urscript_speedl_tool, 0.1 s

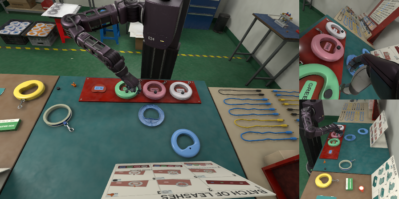R -35 566 524, 1 100 0, 94 0 -34, 41, tips 13 13 104, 20 66 105, 5 66 105, -8 34 56, -18 33 50. Base. Camera 648, 8 77 63, 100 -10 0

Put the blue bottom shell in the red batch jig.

speedl(in_tool([-0.089, 0.159, 0.007, -0.02, 0.02, 0.43]), a=5)
rq_move(121)
set_thumb([0.000, 0.000, 0.000])
set_index([0.000, 0.000, 0.000])
set_middle([0.000, 0.000, 0.000])
set_ring([0.000, 0.000, 0.000])
set_little([0.000, 0.000, 0.000])
set_base([0.000, 0.000, 0.00])
